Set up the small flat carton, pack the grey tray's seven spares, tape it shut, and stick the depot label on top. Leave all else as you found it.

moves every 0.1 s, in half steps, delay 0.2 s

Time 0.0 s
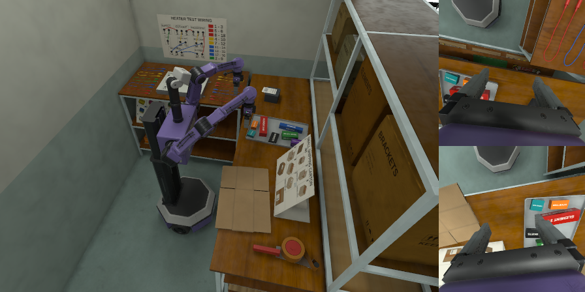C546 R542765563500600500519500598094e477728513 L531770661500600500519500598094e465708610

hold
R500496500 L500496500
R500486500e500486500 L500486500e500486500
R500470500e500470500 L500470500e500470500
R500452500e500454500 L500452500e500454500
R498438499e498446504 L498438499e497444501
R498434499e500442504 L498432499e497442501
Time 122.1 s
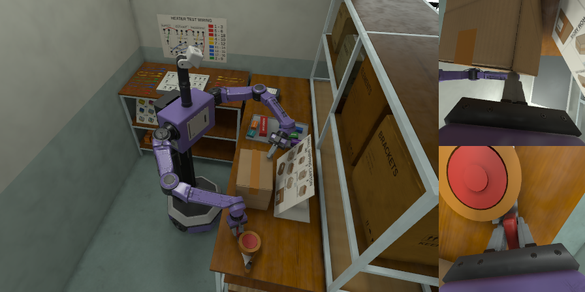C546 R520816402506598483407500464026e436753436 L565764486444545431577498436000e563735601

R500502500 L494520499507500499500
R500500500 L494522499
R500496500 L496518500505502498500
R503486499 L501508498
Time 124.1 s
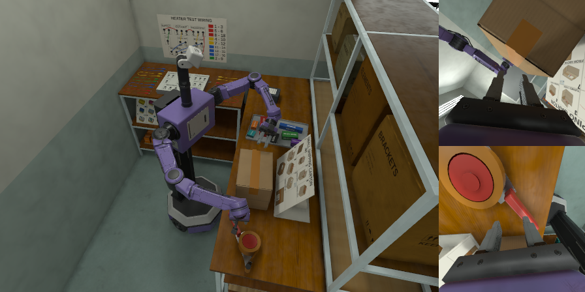C546 R523798410509597521402506517046e444746438 L557755503460533414586545477035e559730629

R520490530531540498500 L481524590499474537500
R520492530533540499500e499512502 L482530582499474539500
R521492531533540499500e496516500 L486536572498476540500
R520492530533542499500 L489542561498478540500
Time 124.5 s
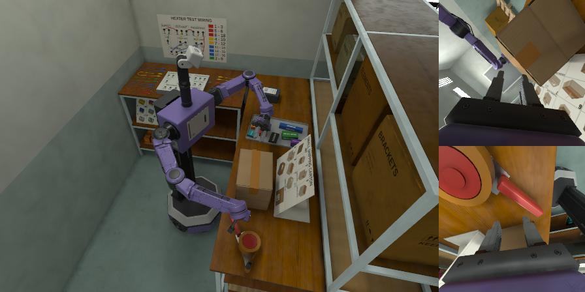C546 R525797414516593535408502538046e445746438 L553758517469526409578561491035e551735646

R520492530531542498500 L490546548498480540500
R520492530531542498500 L494550530497480542500
R521492531531540498500 L494554513495482541500
R520492528533540499500 L499558493494484543500
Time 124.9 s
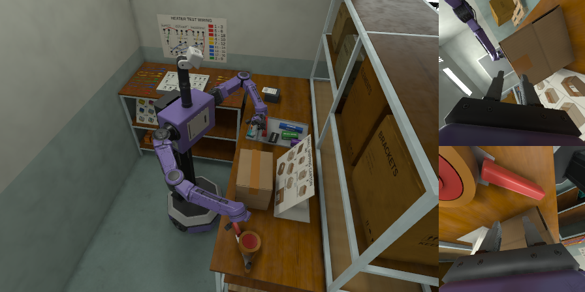C546 R529796419525586545418494557046e443749438 L552764526475519405564577499035e541745657

R523490527534540497500 L500562474494486543500
R522490525534542497500 L503566458496486544500
R521490527532542496500 L503566443498488545500
R521490527531540498500 L502564435498488545500
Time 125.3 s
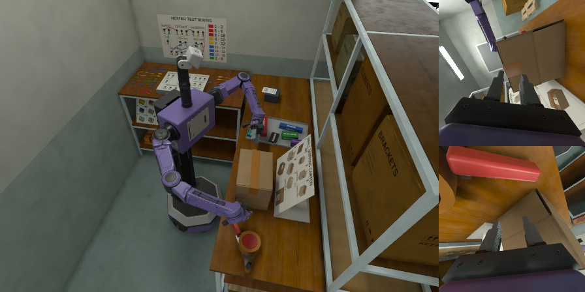C546 R532794424537577553432483572046e440750437 L551773525480510403544590500035e541746658

R519488526531540498500e464516493 L501558433497490547500
R520488524531540498500e466516494 L498552438497490547500
R519488521531538498500e465516496 L497544451497492542500
R514490517525530498500e471512496 L496534470497494536500
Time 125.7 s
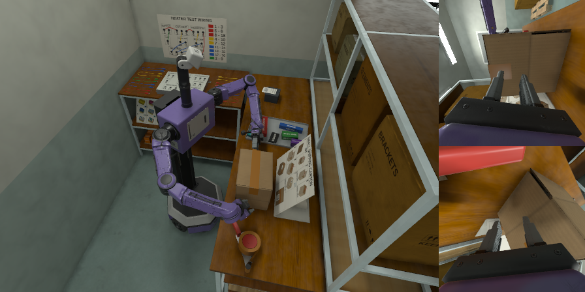C546 R535793428549567555449471581046e434752435 L551783515483505402521598501035e550745647

R509492510519522497500 L495522487500496526500
R506494507
hold
R502498501502502501500
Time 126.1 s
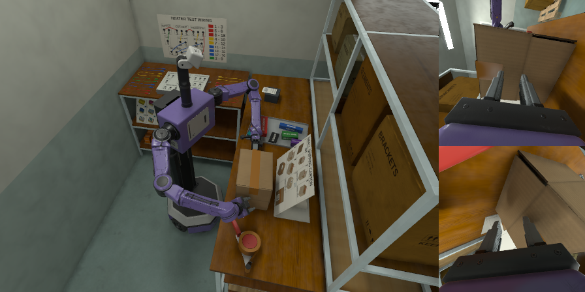C546 R538791430559560555462460584046e429754435 L551788510486501401503600501035e555748639

R500500500
hold
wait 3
R499498502
R498498504
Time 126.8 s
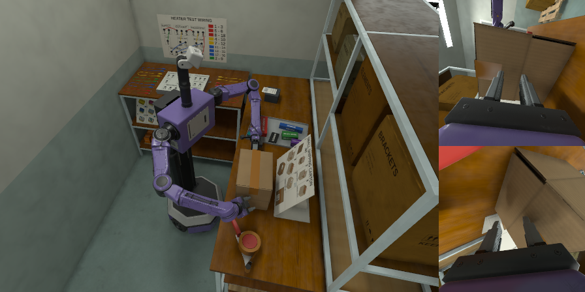C546 R538791431559559555464459584046e429754435 L551789511486501401501600501035e555748639

hold
R498498504
hold
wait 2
R503500519500502500460 L500500474
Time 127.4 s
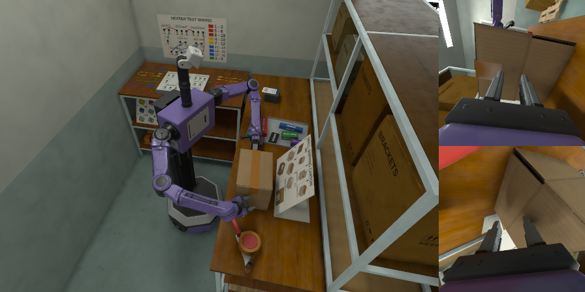C546 R538791431560559555464459584046e428754435 L551789511486501401501600501035e555748639

R508500536500502500460 L501500452499502502500
R508500543500502500471 L500500445
R507498534 L499496456
R505480519 L500482476502500516500
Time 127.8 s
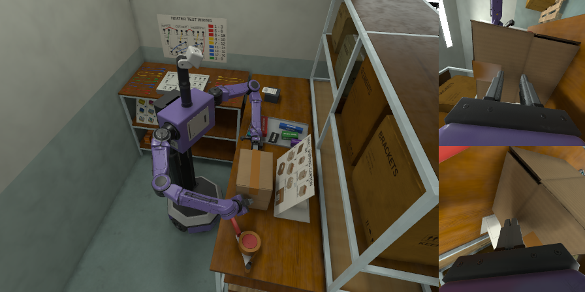C546 R538791434560559554464459584003e427754434 L551788507486501401501600501035e556749637

R502462512 L498464490504500530500
R503452514 L496452494507500544500
R502452512 L496450494509500550500
R502458512 L497456492508498552500
